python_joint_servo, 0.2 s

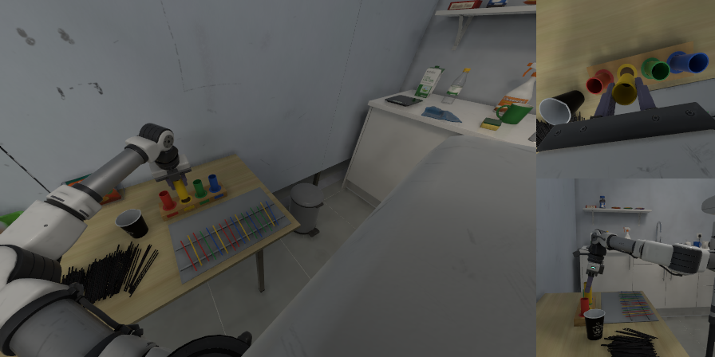R joints -33 96 82 92 95 88 131, 828 -132 126, 25 -5 -97, -16 -99 1, 33. Torso joints 518. Base. Camera 234 -56 570, 58 -50 -64, -66 -75 0
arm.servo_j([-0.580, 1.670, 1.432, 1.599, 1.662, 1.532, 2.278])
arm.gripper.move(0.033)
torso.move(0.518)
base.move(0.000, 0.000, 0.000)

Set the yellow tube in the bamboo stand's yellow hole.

arm.servo_j([-0.562, 1.654, 1.454, 1.573, 1.688, 1.506, 2.287])
arm.gripper.move(0.022)
